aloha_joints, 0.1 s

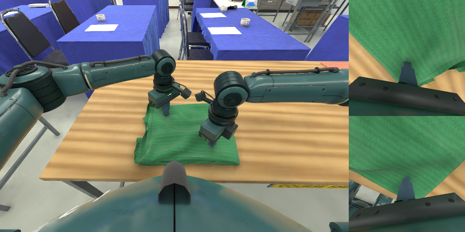R joints 90 40 -97 124 87 -86 40, 345 -122 839, -1 -2 -100, 71 -71 1, 0. L joints 83 16 -89 81 84 -88 -71, 493 34 822, -1 0 -100, -70 72 1, 0. Torso joints 304. Base. Head 0 48. Camera 108 0 1231, 67 0 -74, 0 -100 0
[1.453, 0.285, -1.562, 1.417, 1.473, -1.534, -1.234, 0.00, 1.574, 0.696, -1.692, 2.172, 1.515, -1.496, 0.691, 0.00, 0.304, 0.000, 0.000, 0.000, 0.000, 0.839]

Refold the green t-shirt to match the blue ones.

[1.452, 0.285, -1.563, 1.416, 1.472, -1.532, -1.235, 0.00, 1.568, 0.695, -1.695, 2.170, 1.507, -1.492, 0.690, 0.00, 0.304, 0.000, 0.000, 0.000, 0.000, 0.838]
